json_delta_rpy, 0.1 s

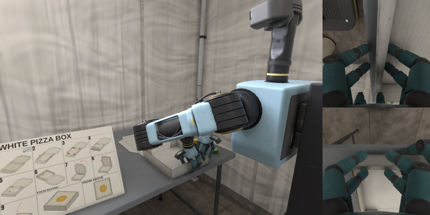R 385 -77 69, 2 0 -100, 0 100 0, 29, tips 19 -22 131, 19 23 131, -19 22 132, -19 -23 131. L 396 6 21, 0 -23 -97, 100 0 0, 25, tips 19 23 129, 19 -18 128, -19 -18 129, -19 21 130. Base. Camera -218 662 548, 78 -58 -23, -60 -80 1

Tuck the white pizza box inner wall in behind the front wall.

{"right": {"grip": 0.27}, "left": {"grip": 0.32, "thumb": {"thumb_x": 0.0, "thumb_y": -1.5, "thumb_z": 0.3}, "index": {"index_x": 0.0, "index_y": -1.2, "index_z": 0.8}}}
